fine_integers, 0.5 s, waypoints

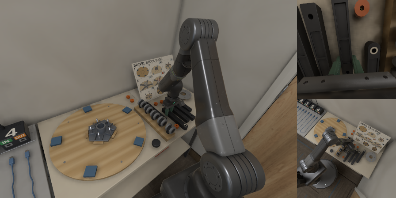R 549 -162 6, 0 0 -100, -21 98 0, 29. Base. Camera 14 311 641, 69 -39 -61, -43 -90 9
54936,-16178,606,3358,-31217,-47,2930,0,0,0

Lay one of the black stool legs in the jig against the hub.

54861,-15740,5790,3362,-31240,-35,1506,16,29,0
